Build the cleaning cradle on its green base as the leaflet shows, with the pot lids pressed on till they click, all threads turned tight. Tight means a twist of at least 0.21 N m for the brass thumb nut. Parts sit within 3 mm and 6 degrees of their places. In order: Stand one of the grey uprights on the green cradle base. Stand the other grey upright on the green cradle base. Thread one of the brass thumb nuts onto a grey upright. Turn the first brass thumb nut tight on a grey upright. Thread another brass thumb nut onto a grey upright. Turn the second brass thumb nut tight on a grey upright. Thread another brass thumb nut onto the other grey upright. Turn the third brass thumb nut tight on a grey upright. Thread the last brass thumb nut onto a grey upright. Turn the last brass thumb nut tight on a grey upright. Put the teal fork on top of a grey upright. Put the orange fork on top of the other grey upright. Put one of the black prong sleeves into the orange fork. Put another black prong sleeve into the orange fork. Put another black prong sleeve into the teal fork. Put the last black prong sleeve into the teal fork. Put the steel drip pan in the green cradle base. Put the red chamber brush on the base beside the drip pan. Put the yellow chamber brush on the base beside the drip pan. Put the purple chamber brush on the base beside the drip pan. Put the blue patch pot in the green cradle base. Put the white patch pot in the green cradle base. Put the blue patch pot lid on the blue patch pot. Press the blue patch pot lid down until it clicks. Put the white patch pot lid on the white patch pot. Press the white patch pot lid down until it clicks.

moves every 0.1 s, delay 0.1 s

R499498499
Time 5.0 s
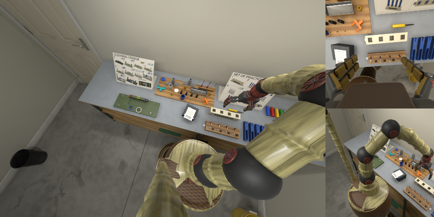C567 R634684333500600500595500469132e584542276

B500504500
B499514500
B498528500
B498540500
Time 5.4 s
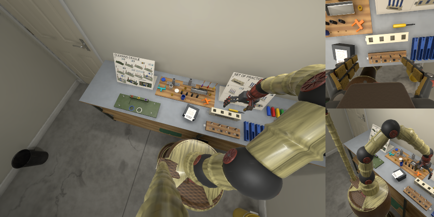C567 R632684333500600500595500469132e582542276

B498550500
B497555501
B497556501
B497552500
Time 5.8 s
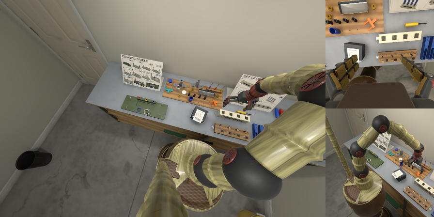C567 R633683333501600500595499469132e586541275

B498545500
B498534500
B499520500
hold
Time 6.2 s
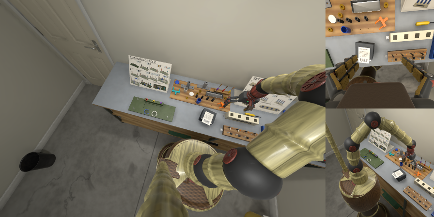C567 R635683332501600500595499469132e587541275

hold
hold
hold
hold
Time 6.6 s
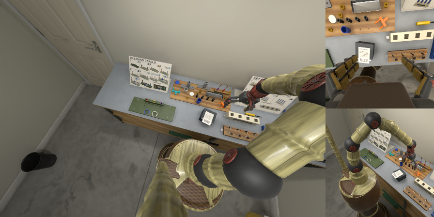C567 R633684333500600500595500469132e583542276

hold
hold
hold
hold
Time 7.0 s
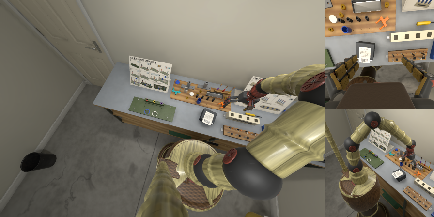C567 R634683333500600500595500469132e584542276

R489501514
R476504531500499500460
R465507546500498500460
R461507553500498500460
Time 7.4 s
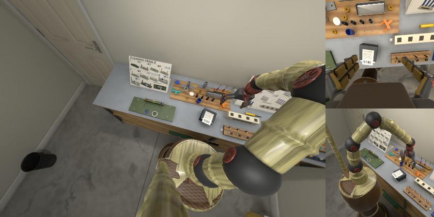C567 R627685342500600500595500470132e582543280

R459508555501498500500
R459507554501497500500
R460507553501497501460
R460507553501498501460
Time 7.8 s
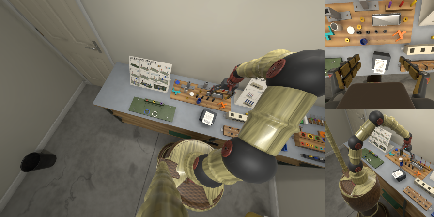C567 R610689366501600499596499474114e577550295

R461508554502498501460
R461508554502498501460
R461507555501498501460
R460508554501498501462
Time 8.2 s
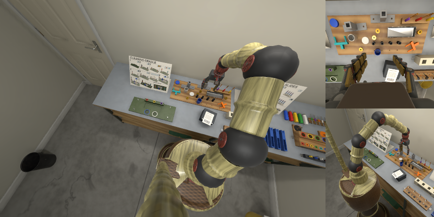C567 R596692386500600499597499476082e573556305

R461510554501497500500
R462512553
R463518551502498501500
R466526547502498501500
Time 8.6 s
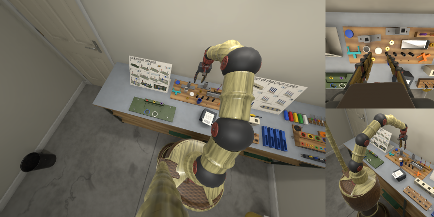C567 R580697408501600499598499479049e566568320

R475534535
R484537522
R494531509
R499521502
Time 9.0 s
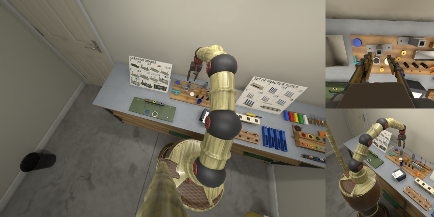C567 R570713421500600499598499480049e561587332

R502509498
hold
hold
hold
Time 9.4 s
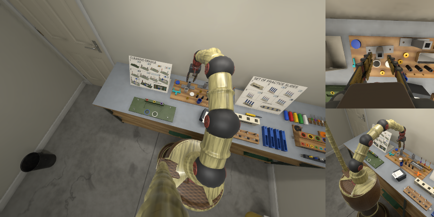C567 R570716421500600500598500480049e561588333

hold
hold
R501497498
R501496497
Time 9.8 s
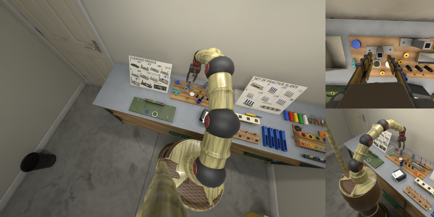C567 R570716421500600500598500480049e561588333

hold
hold
hold
R501512499500499500500
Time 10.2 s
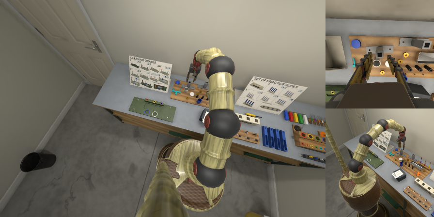C567 R570715421500600500598500480049e561588333

R502525500500499500472
R501533499
R501528501
R500517498
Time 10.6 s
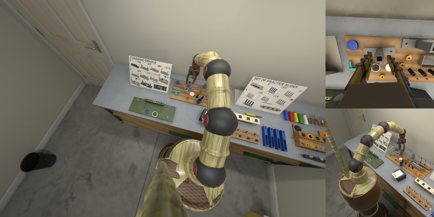C567 R571726422500600500598500481049e561594335

R501506497
hold
hold
hold
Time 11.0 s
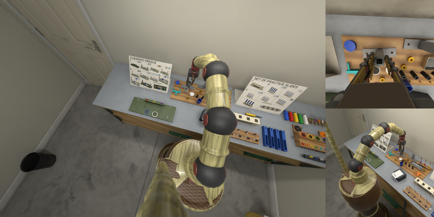C567 R571729421500600500598500481030e561597336

hold
hold
hold
R498479497
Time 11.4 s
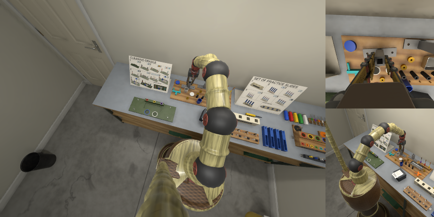C567 R571729421500600500598500481029e561597336

R494460494500498500500
R483446488500494500500
R471450477499490500500
R458461469500485500500
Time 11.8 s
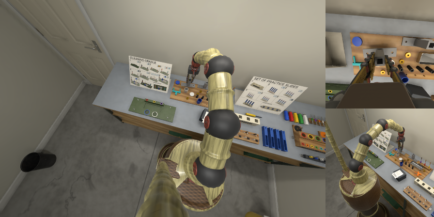C567 R564712417500600501599500488029e557582329

R450473464499482500500
R445486462499481500500
R443493462499480501500
R442497462499480501500
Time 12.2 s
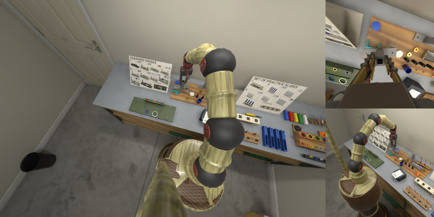C567 R546705405501600501599499511029e549572323

R442497463499480501500
R441497465499480501500
R439498467499479501500
R438498470499479500500
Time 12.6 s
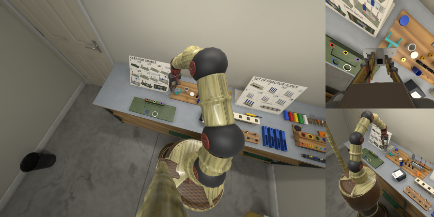C567 R518705389500600500591500542029e534564314

R437498472500480500500
R436498475500480501500
R435498477500480501500
R435497480499479501500
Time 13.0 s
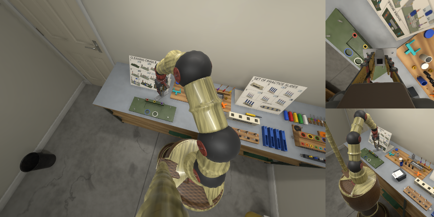C567 R496705380501600500577499563029e525563310

R434497481500479501500
R434498483500480501500
R433498485500480501500
R433498487500480501500
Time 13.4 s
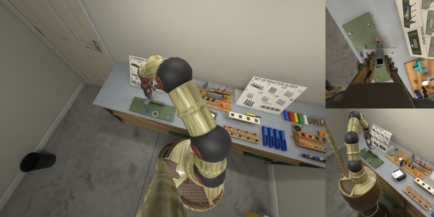C567 R466705373501600500553500585029e507567306

R434500488500480501500
R441508489500482501500
R451516491500486502500
R469522494500491502500
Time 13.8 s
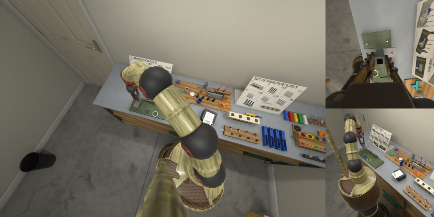C567 R444707370501600500532500595029e497573304

R485523497500495501500
R497518499
R501512499
R502505499
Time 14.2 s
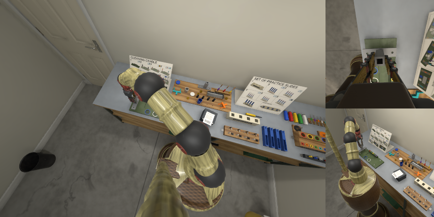C567 R437716368501600499526501597029e491581306

hold
hold
hold
R500503501
R500508502500501500500
